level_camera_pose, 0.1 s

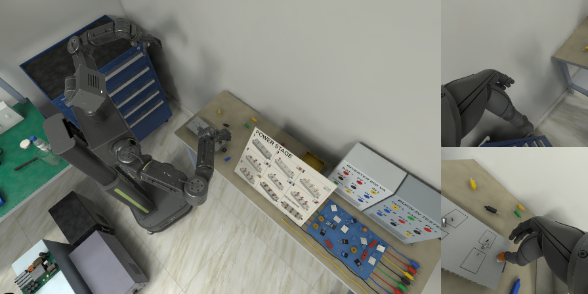R -59 1142 654, 0 100 0, 76 0 65, 24, tips 13 21 104, 21 57 105, 5 58 105, -8 34 55, -18 33 50. L -430 898 1089, 0 100 0, -82 0 -57, 81, tips 13 10 103, 18 -89 104, 3 -90 105, -11 -90 102, -24 -88 86. Base. Camera 1211, -6 88 47, 100 7 0
R485785413500600500576500565024t500500500i500500500m500500500r500500500l500500500 L393725522500600500418500443081t500500500i500500500m500500500r500500500l500500500 B500500500

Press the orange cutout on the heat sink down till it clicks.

R485788413500600500576500565024t500501500i500499500r500500499l500500499
